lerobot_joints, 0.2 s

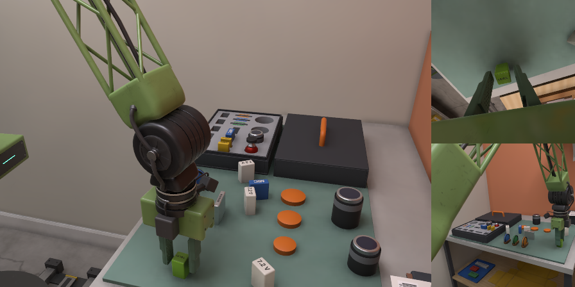R joints 16 40 109 0 31 -93, 787 -209 849, 0 0 -100, 97 -23 0, 41. Torso joints 586. Base. Camera 940 -691 1332, -16 88 -44, 98 18 -1
{"j1.pos": 16.1, "j2.pos": 40.3, "j3.pos": 109.0, "j4.pos": 0.3, "j5.pos": 30.8, "j6.pos": -92.8, "grip.pos": 39, "t1.pos": 585.7, "forward.pos": 0.0, "left.pos": 0.0, "turn_left.pos": 0.0}

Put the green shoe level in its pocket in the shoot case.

{"j1.pos": 16.1, "j2.pos": 40.3, "j3.pos": 109.0, "j4.pos": 0.3, "j5.pos": 30.8, "j6.pos": -92.8, "grip.pos": 1, "t1.pos": 585.8, "forward.pos": 0.0, "left.pos": 0.0, "turn_left.pos": 0.0}
